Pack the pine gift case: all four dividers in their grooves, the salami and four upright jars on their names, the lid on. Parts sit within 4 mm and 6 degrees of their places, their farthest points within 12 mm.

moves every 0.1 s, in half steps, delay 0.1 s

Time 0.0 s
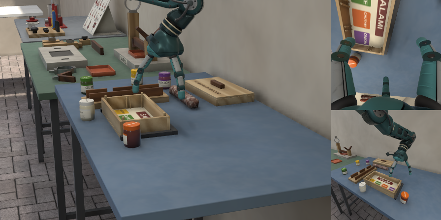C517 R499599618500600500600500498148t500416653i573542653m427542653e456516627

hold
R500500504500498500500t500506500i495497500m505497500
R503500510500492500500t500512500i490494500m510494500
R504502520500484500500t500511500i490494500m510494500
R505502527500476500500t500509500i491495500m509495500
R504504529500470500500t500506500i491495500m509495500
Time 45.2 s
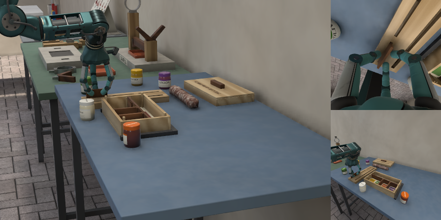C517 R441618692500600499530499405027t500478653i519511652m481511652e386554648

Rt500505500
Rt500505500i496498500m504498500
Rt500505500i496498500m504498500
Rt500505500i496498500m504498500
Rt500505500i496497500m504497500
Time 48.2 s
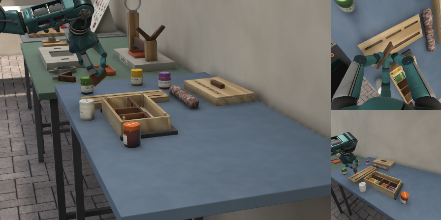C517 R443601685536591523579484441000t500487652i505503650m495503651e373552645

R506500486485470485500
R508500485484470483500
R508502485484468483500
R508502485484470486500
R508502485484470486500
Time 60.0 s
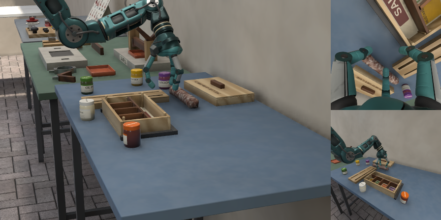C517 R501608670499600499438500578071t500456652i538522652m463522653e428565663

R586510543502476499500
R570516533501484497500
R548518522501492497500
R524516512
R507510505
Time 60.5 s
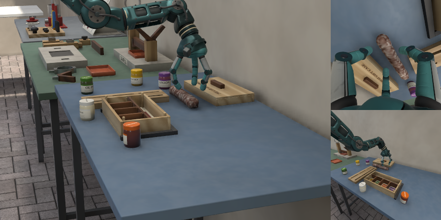C517 R520611680499600500426499567071t500456652i538522652m462522653e444552669

hold
hold
hold
R500510500
R500520500
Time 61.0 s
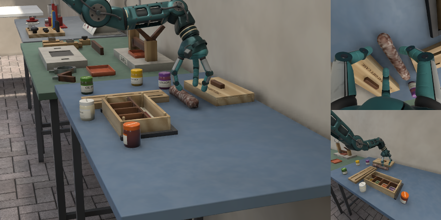C517 R520612680500600500426500568071t500456652i538522652m462522653e445551670

R500532500
R500542500
R501538502
R501528502
R500518500
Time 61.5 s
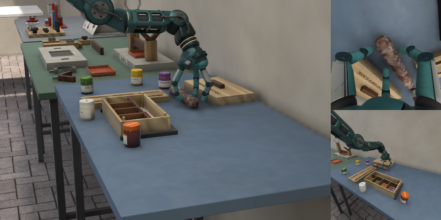C517 R520622680499600500426500568071t500456652i538522652m462522653e447549670

R500508500
R500502500
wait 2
Rt500505500i495497500m505497500
Rt500511500i490494500m510494500
Rt500512500i490494500m511494500
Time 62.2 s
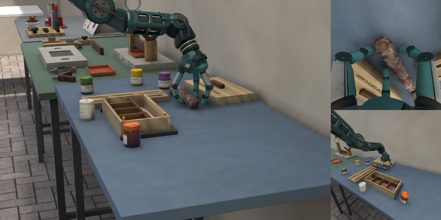C517 R520624680500600500426500568069t500457652i537521653m463521653e448548671

Rt500512500m510494500
Rt500502499i495497498m504498498
Rt500509496i485491494m513493494
Rt500516493i475485488m522487488
Rt500518493i473484487m523487488
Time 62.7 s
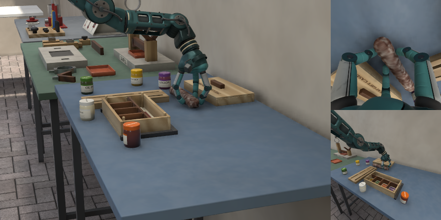C517 R520624680500600500426500568048t500468652i530518653m474515652e448548671

R500492500t500514494
R500480500m519489490
R500462500
R497438499
R494416492500500500500
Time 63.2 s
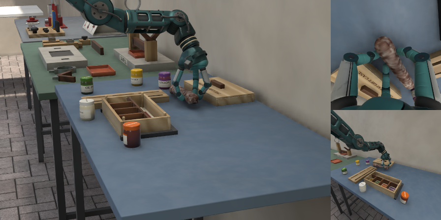C517 R520619680500600500426500568040t500476648i532518653m479512650e446550670

R488404481497500499500t500509497
R480410466496500500500
R470424448496500500500
R461446430495500498500
R453470416495500498500
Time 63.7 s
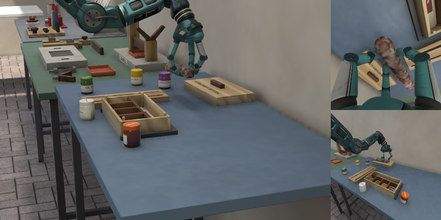C517 R516597673501600497426503568040t500476649i532518653m479512650e441555667

R452488412496500500500
R451496411496500500500
R449498412494500501500
R449500412493502499500
R451502415495502498500
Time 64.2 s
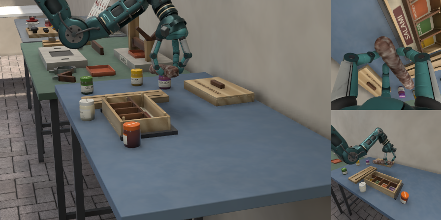C517 R503593649503600491426508567040t500476649i532518653m479512650e429565656

R452508417496500500500
R461514430496500500500
R472520451
R484520474
R494512489
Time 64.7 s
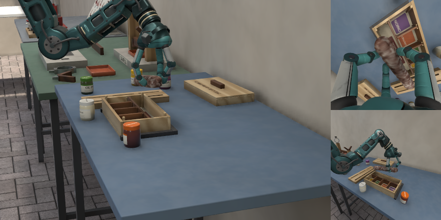C517 R492596628504599487427512567040t500476649i532518653m479512650e418571649

R498506496
hold
hold
hold
R501508502
